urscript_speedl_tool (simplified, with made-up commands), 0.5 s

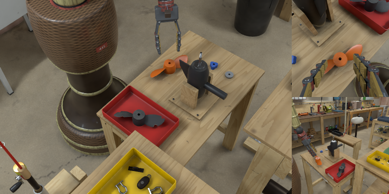R 56 1046 1018, 5 89 -45, -100 1 -9, 68. Camera 1162, -3 81 59, 100 4 0

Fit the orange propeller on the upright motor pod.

speedl(in_tool([-0.013, -0.005, 0.069, 0.00, 0.00, 0.00]), a=5)
rq_move(124)
